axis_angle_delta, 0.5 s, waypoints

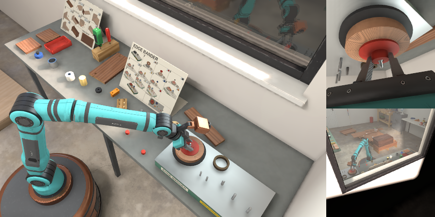R 576 -657 113, 40 -47 -79, 77 64 0, 37. Base. Camera -23 -933 1175, 51 38 -77, 62 -79 2

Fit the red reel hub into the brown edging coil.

position: 0.0 0.0 0.0; rotation: 0.78 0.61 0.16 0.1; gripper: 5.4
